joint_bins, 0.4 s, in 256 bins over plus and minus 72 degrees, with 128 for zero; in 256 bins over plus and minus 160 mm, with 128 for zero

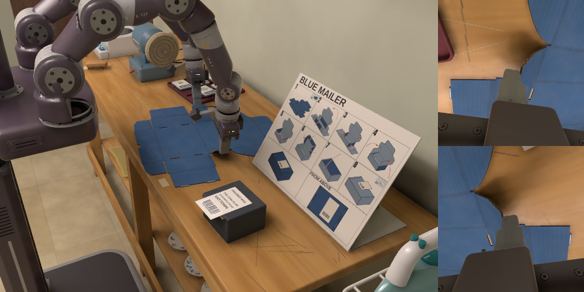R joints 10 43 25 89 28 25 -23, 474 -216 53, 5 19 -98, -20 -96 -20, 0. L joints -4 55 19 67 18 41 -22, 542 112 53, -3 -20 -98, -20 -96 20, 0. Torso joints 738. Base. Camera -54 -1175 724, 40 76 -52, 88 -47 0

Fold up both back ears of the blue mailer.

139 130 136 120 154 136 95 1 137 136 127 120 145 138 108 1 128 128 128 128
